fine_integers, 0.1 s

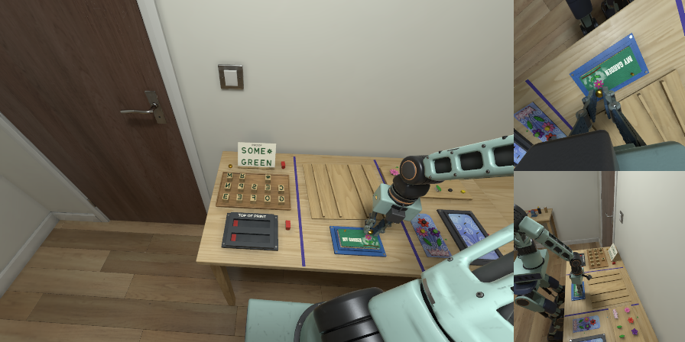R 347 -206 50, 0 0 -100, 27 96 0, 15. Base. Camera -1 141 682, 67 5 -74, 7 -100 0
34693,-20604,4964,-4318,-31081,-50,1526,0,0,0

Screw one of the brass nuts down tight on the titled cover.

34692,-20606,4962,-11073,-29369,-61,728,-25,-10,-1
